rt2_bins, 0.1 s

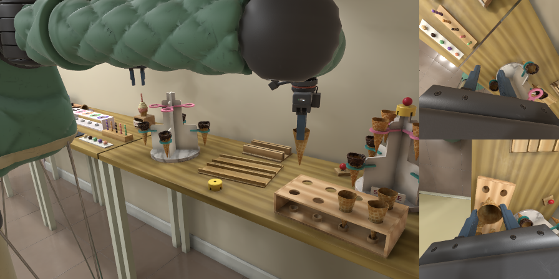R 637 -530 257, 0 0 -100, 88 47 0, 49. L 672 413 303, -1 0 -100, 64 -77 -1, 39. Base. Camera -132 -1004 555, 63 71 -33, 74 -67 -4

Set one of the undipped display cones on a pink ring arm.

0 131 149 135 128 128 127 151 128 128 128 128 128 128 165 128 128 128
